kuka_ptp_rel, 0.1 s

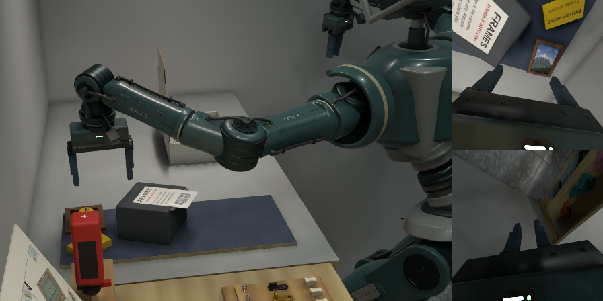R joints 112 58 -92 93 -82 98 -153, 493 -325 962, 15 2 -99, -13 99 0, 26. L joints 118 90 -98 68 89 -104 -53, 345 654 912, 12 -8 -99, 52 85 -1, 98. Torso joints 244. Base. Camera -777 1421 1505, 65 -66 -38, -71 -70 -1

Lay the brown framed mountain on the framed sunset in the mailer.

R: PTP_REL {A1 0.02, A2 0.02, A3 0.01, A4 0.05, A5 0.01, A6 0.02, A7 0.03}
L: PTP_REL {A1 -0.81, A2 -2.30, A3 0.08, A4 -5.98, A5 0.02, A6 0.60, A7 -4.05}
